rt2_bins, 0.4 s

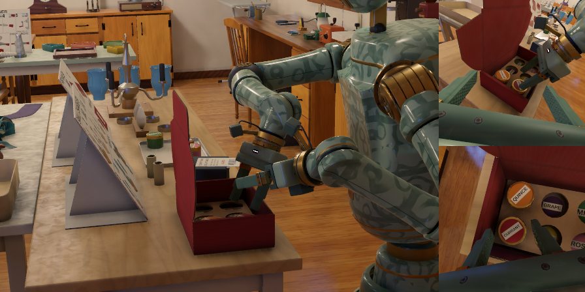R 423 166 91, 40 26 -88, 56 -83 0, 63. L 390 295 184, 55 -75 -36, -81 -59 -1, 110. Base. Camera 513 1667 630, -2 -96 -27, -100 3 -3

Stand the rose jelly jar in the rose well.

0 142 70 149 127 130 104 110 128 128 128 128 128 128 0 128 128 128
